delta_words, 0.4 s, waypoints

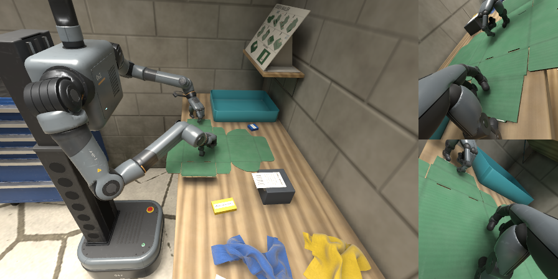R 22 650 803, 11 98 17, 48 -21 85, 32, tips 17 13 110, 27 80 112, 6 44 75, -13 40 67. L -44 656 1083, 7 99 -10, -64 12 76, 33, tips 17 -12 110, 27 -80 112, 6 -44 75, -13 -40 67. Base. Camera 662, 3 59 80, 100 -5 0

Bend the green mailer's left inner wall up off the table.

R left 1 down 14 tipaway 0 open 6t501495503i501500500m500500499r500500499 L right 2 down 2 near 11 tipaway 0 close 1t500500500i500500500m500500500r500500500 B500500500
